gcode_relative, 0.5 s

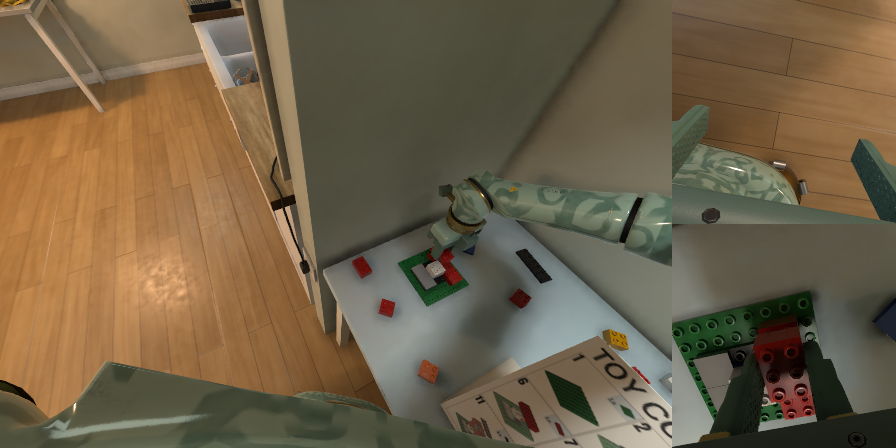R 510 -196 793, 0 0 -100, 56 -83 0, 31. L -59 315 513, -20 30 -93, 84 55 0, 110. Base. Camera 139 12 1362, 58 10 -81, 16 -99 0

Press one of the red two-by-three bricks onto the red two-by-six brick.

T1 G91 G1 X-1.1 Y1.1 Z-7.3 A0.0 B0.0 C0.0 S22.9
